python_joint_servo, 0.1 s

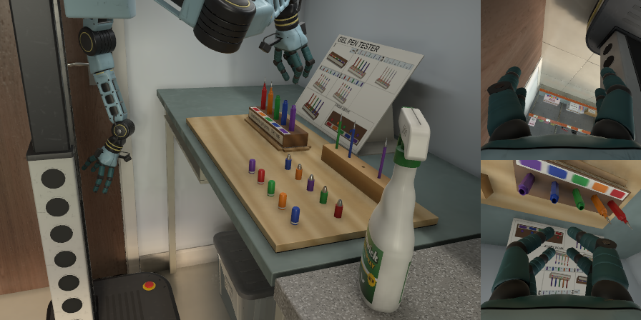R joints 49 45 -55 108 53 -83 -55, 521 -162 1104, 34 14 -93, -29 96 3, 18, tips 19 -17 131, 19 17 131, -19 17 131, -19 -17 131. L joints -13 22 -51 45 -147 49 -46, -20 283 643, -51 8 -86, 27 -93 -25, 112, tips 19 66 131, 19 -66 131, -19 -66 131, -19 66 131. Torso joints 898. Base. Camera 15 -1149 1323, 32 86 -40, 94 -32 5
right.servo_j([0.852, 0.782, -0.953, 1.892, 0.933, -1.447, -0.960])
right.gripper.move(0.018)
right.move_thumb(0.019, -0.017, 0.131)
right.move_index(0.019, 0.017, 0.131)
right.move_middle(-0.019, 0.017, 0.131)
right.move_ring(-0.019, -0.017, 0.131)
left.servo_j([-0.219, 0.377, -0.883, 0.777, -2.566, 0.849, -0.799])
left.gripper.move(0.112)
left.move_thumb(0.019, 0.066, 0.131)
left.move_index(0.019, -0.066, 0.131)
left.move_middle(-0.019, -0.066, 0.131)
left.move_ring(-0.019, 0.066, 0.131)
torso.move(0.898)
base.move(0.000, 0.000, 0.000)

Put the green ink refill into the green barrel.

right.servo_j([0.816, 0.927, -0.879, 1.838, 0.961, -1.424, -0.915])
right.move_middle(-0.019, 0.017, 0.132)
